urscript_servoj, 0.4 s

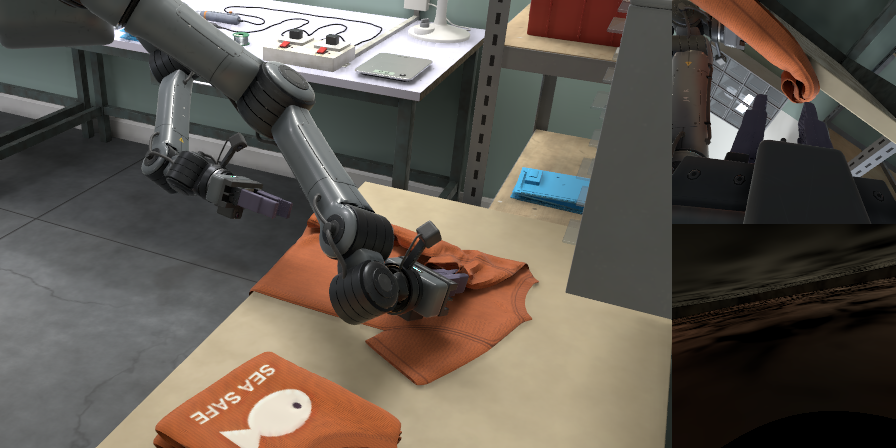R joints 56 11 104 67 21 -105 44, 514 -586 780, 87 39 -31, -41 91 0, 3. L joints 36 -5 -119 77 56 -20 -117, 323 -283 775, 61 -79 -4, 72 57 -39, 34. Torso joints 341. Base. Camera 25 -1396 1366, 30 83 -47, 95 -32 4
servoj([0.9692, 0.1947, 1.8186, 1.1693, 0.3696, -1.8267, 0.7717]) # right
rq_move(247) # right
servoj([0.6360, -0.0790, -2.0834, 1.3444, 0.9784, -0.3483, -2.0334]) # left
rq_move(162) # left
set_torso([0.341])
set_base([0.000, 0.000, 0.0000])

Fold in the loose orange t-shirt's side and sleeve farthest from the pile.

servoj([0.9701, 0.1938, 1.8192, 1.1703, 0.3701, -1.8256, 0.7716]) # right
rq_move(253) # right
servoj([0.6225, -0.0828, -1.9733, 1.3963, 0.8577, -0.4500, -1.8978]) # left
rq_move(173) # left
set_base([0.000, 0.000, 0.0003])
